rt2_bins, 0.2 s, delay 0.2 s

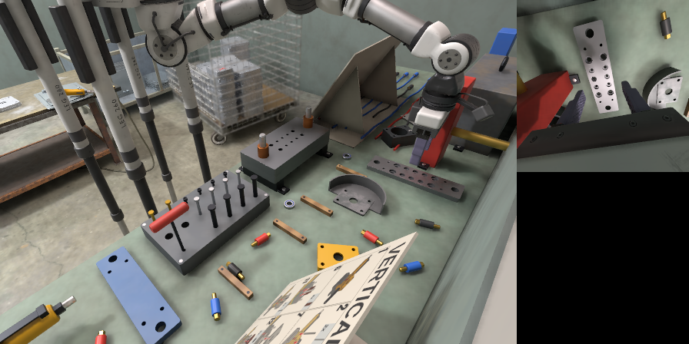R 897 73 935, 0 0 -100, -18 -98 0, 66. Base. Camera 852 -600 1343, -41 67 -62, 87 48 -5

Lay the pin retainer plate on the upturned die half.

0 129 130 114 128 128 128 101 128 128 128
